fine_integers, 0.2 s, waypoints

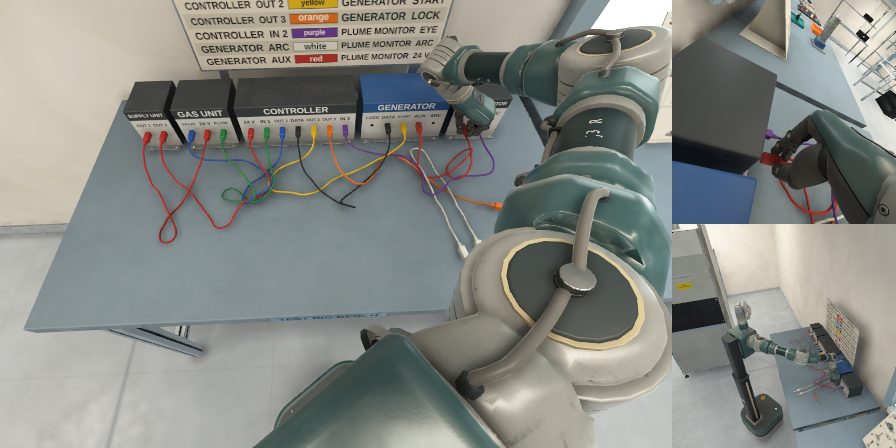R 380 -676 868, 4 -12 -99, -74 -67 5, 7, tips 13 32 125, 25 53 127, 6 54 126, -10 43 56, -22 42 51. Base. Head -37 60. Camera 106 -47 1440, 39 -30 -87, -61 -79 0
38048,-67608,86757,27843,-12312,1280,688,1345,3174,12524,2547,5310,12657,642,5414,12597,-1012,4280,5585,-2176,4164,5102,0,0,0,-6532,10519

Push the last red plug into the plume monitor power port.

38247,-67880,86097,27834,-12267,1310,0,1637,5070,11974,2181,4212,12266,543,4562,12244,-1024,4305,5547,-2134,4164,5107,6,0,2,-6515,10514
